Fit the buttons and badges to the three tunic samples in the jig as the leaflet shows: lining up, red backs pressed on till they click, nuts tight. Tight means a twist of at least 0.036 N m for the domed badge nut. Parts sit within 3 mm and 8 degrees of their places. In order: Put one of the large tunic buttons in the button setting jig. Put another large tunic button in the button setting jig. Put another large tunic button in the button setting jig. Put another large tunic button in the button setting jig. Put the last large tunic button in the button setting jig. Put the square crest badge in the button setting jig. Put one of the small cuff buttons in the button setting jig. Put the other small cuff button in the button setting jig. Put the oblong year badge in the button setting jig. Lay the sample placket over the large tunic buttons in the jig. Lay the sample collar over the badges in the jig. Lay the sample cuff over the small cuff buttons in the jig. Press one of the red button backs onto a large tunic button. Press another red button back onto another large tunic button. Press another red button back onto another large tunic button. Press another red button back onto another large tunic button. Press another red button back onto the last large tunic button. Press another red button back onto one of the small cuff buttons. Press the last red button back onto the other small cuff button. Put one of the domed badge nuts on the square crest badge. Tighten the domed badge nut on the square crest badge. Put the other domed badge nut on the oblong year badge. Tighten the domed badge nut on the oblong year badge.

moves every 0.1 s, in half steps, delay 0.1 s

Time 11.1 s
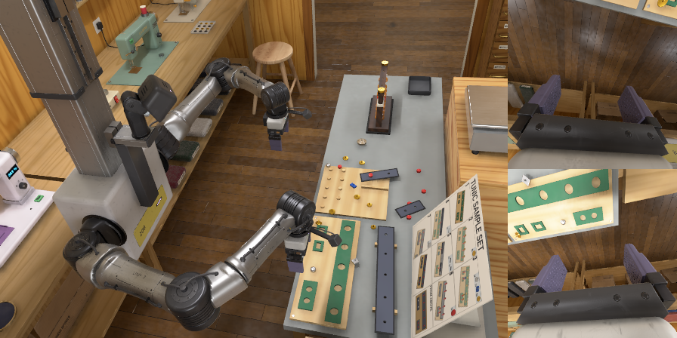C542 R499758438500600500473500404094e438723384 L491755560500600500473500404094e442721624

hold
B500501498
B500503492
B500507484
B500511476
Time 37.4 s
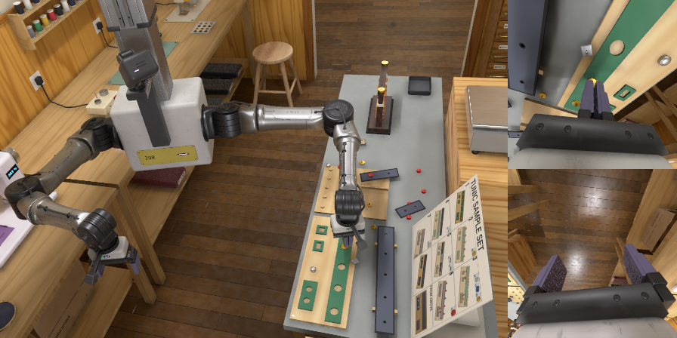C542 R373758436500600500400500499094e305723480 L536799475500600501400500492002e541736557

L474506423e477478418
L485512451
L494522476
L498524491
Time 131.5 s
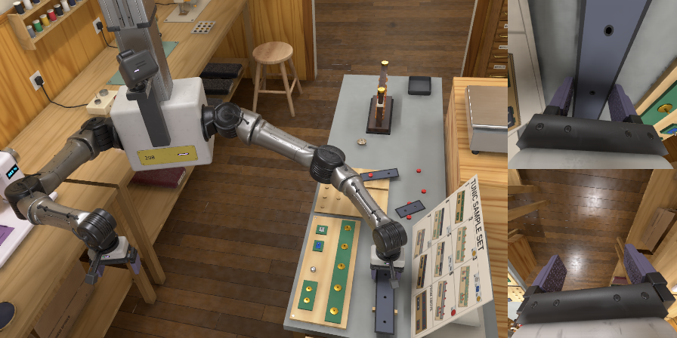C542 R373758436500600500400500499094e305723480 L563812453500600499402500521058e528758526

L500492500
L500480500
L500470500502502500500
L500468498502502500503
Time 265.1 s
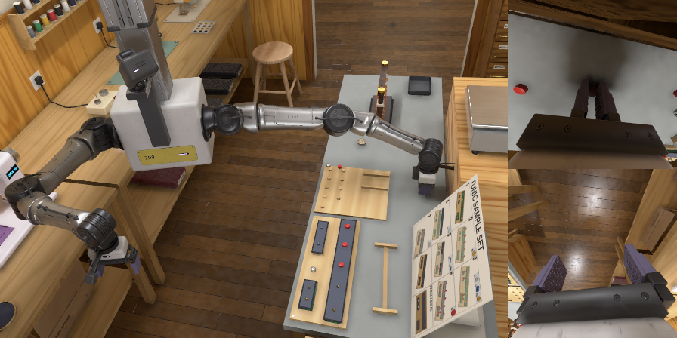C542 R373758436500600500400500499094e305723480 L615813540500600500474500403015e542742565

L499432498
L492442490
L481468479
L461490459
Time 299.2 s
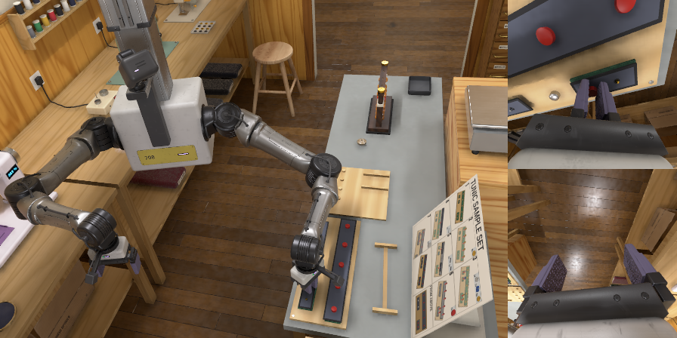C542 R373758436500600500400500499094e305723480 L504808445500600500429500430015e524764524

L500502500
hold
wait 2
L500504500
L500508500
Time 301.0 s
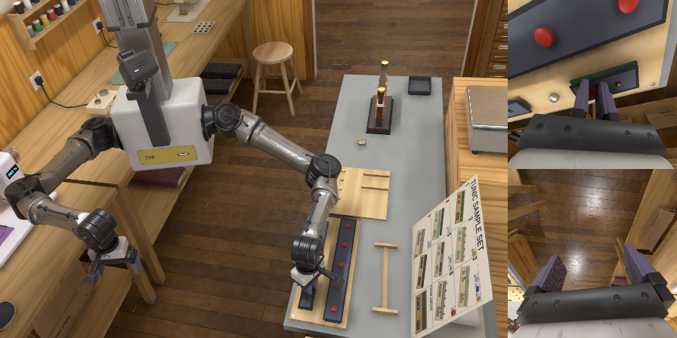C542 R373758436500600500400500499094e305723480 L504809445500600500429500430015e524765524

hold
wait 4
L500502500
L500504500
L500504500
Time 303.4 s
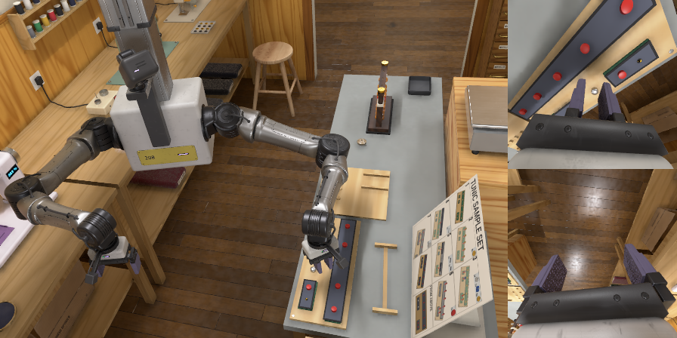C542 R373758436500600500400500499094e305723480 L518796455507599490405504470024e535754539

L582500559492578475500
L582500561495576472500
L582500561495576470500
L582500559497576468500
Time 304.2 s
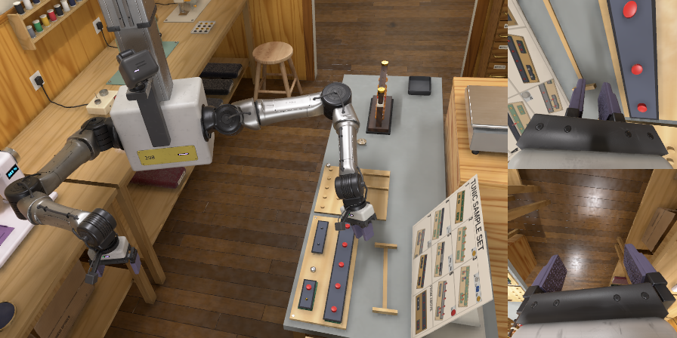C542 R373758436500600500400500499094e305723480 L554796481525590465443543570024e542727574

L582500561507568456500e489458545
L582500559507566454500
L582500559508566450500
L582500559511564449500
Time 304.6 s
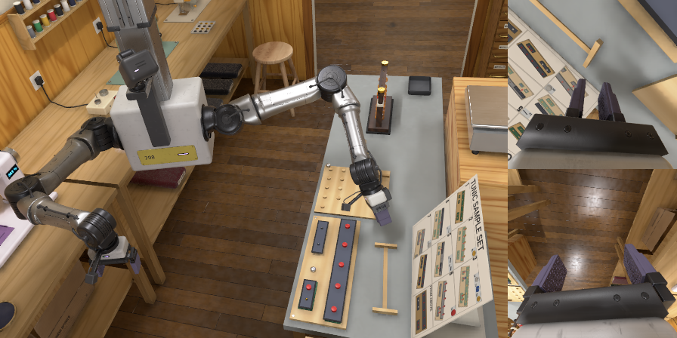C542 R373758436500600500400500499094e305722480 L572796494532583454501549587024e539717584

L582498561513560448500
L580500559513558446500
L579502556513556446500
L571504546512546451500
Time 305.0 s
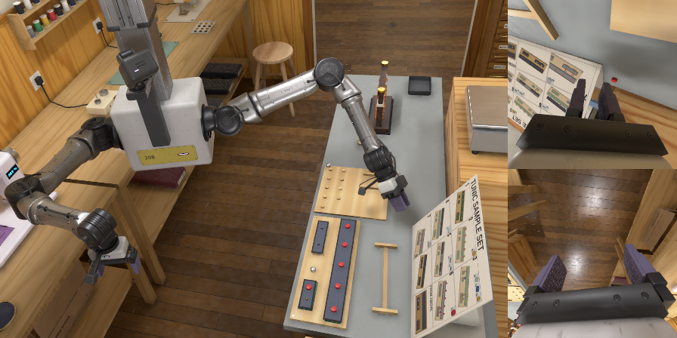C542 R373758436500600500400500499094e305723480 L590796508539573444557529577024e537710586

L563510530510536459500
L549522504507522473500
L537530482503510486500
L528532470
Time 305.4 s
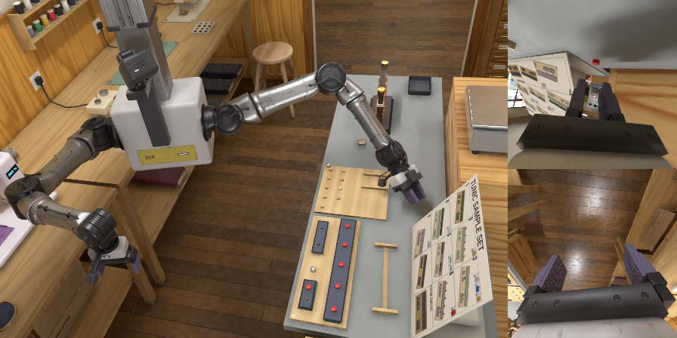C542 R373758436500600500400500499094e305723480 L604799514543565438581502558024e539717588

L522530468500500498500
L516524475
L513518482
L509510490
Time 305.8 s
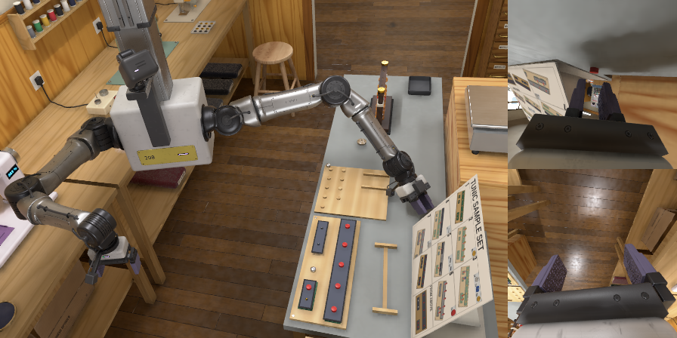C542 R373758436500600500400500499094e305723480 L609805508543564437582500557024e541724579

L503504495
L502500499
hold
hold
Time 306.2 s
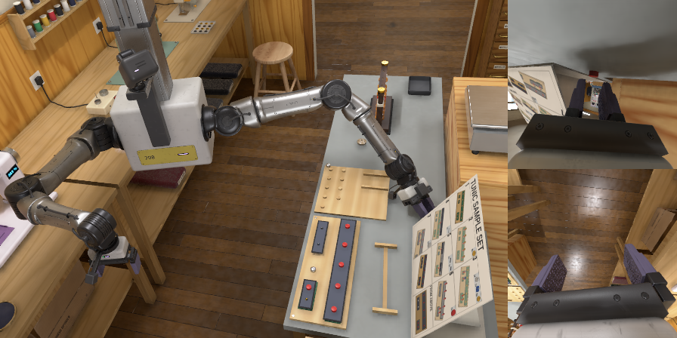C542 R373758436500600500400500499094e305723480 L610807507544564437582500557024e541726577

hold
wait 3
L503500497500508500500
L504502493500516500500
L507510489500514500500
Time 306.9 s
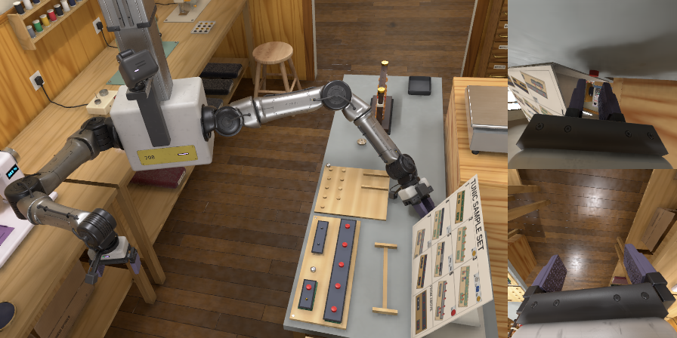C542 R373758436500600500400500499094e305723480 L610807506541564435584500554024e541726576

L508516483
L508516483
L507514487
L506508491500500500500
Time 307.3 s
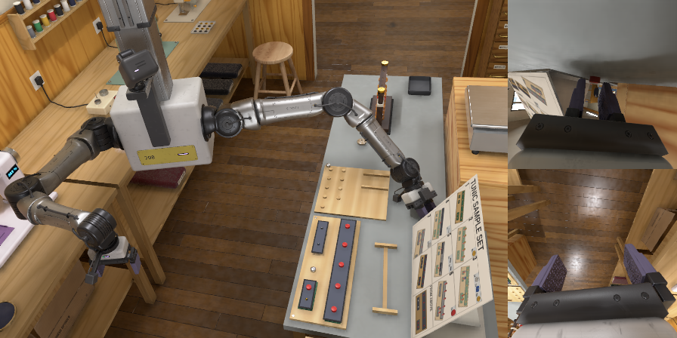C542 R373758436500600500400500499094e305723480 L612810503538564434587500550024e542730572

L503504495
hold
hold
L500500500500500500486
hold
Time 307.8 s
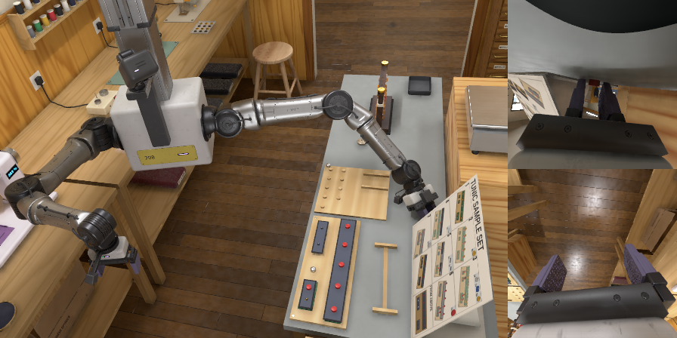C542 R373758436500600500400500499094e305723480 L613811502538564434587500550024e542732571

hold
hold
hold
hold
hold
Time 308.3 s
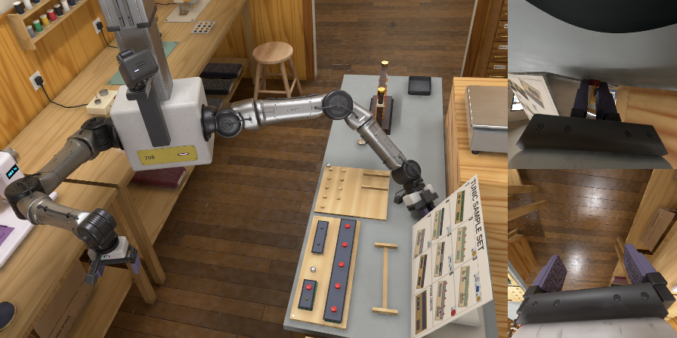C542 R373758436500600500400500499094e305723480 L613811502538564434587500550015e542732571

hold
L495492505
L490484514
L482468533
L474454547
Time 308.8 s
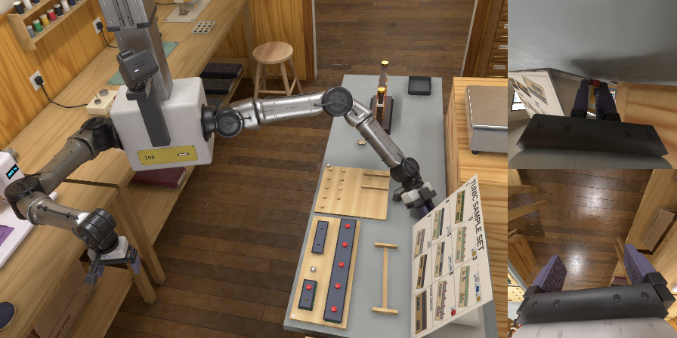C542 R373758436500600500400500499094e305723480 L611808504538564434587500550015e542729573

L472454549
L466464537
L453476517
L439484504
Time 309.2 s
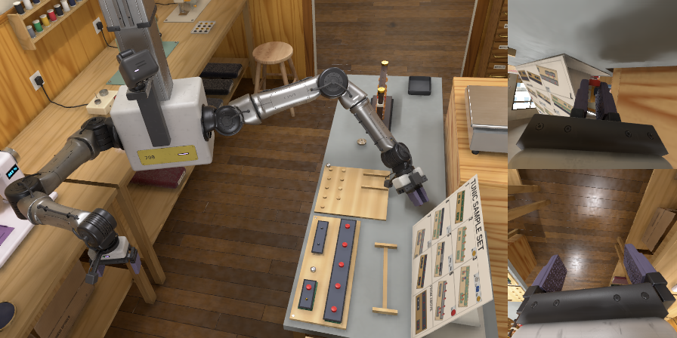C542 R373758436500600500400500499094e305723480 L604799513538564434587500550015e539718583

L429486497
L423486495
L417486494
L407482492
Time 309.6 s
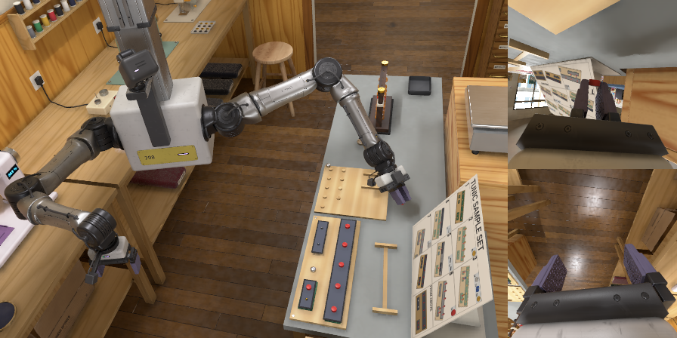C542 R373758436500600500400500499094e305723480 L588796513538564434587500550015e536717598

L408484488
L430496483e493532527
L459510475
L490524467
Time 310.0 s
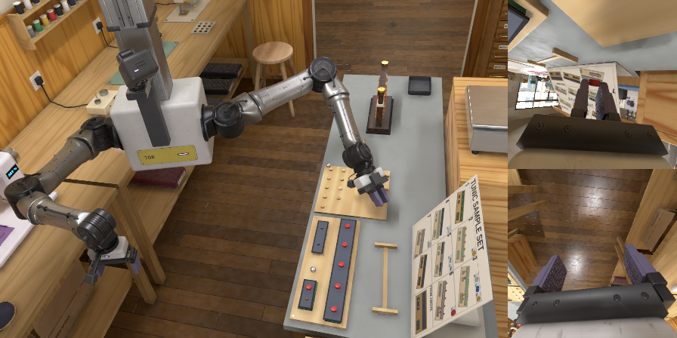C542 R373758436500600500400500499094e305723480 L571794510538564434587500550015e533724609

L512534460
L523540458
L523540458
L522538460
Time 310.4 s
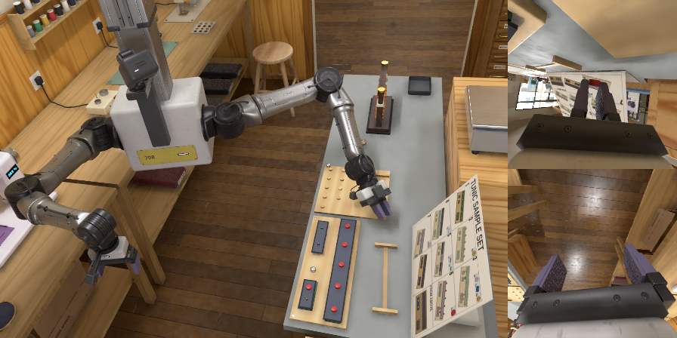C542 R373758436500600500400500499094e305723480 L573802501538564434587500550015e537730601

L521534466
L517528471
L512522476
L508516483
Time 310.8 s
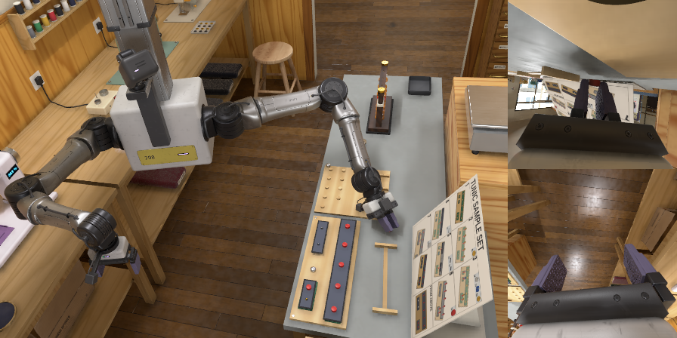C542 R373758436500600500400500499094e305722480 L578809494538564434587500550015e540735591

L506510491
L503504495
L502502499
hold
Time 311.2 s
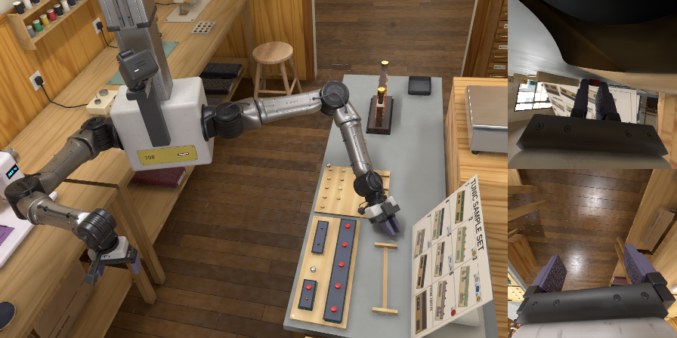C542 R373758436500600500400500499094e305723480 L579811492538564434587500550015e541736588

hold
L498500500500500500510
L500500500500500500506
L500500500
hold
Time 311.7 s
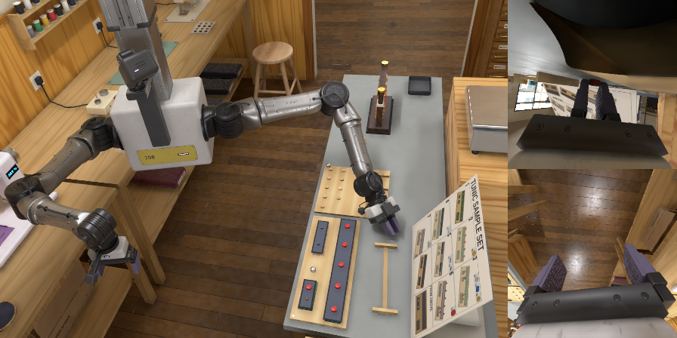C542 R373758436500600500400500499094e305723480 L579811492538564434587500550019e541736588

hold
hold
hold
L497494505
L492484515
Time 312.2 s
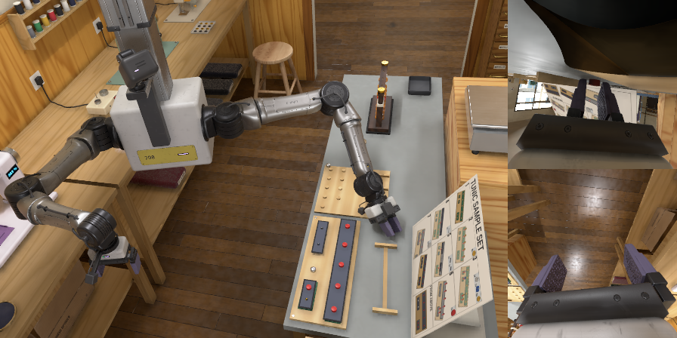C542 R373758436500600500400500499094e305723480 L579811492538564434587500550021e541736588

L484470533e490490547
L474458547
L475462541501496506500
L486474525501492513500
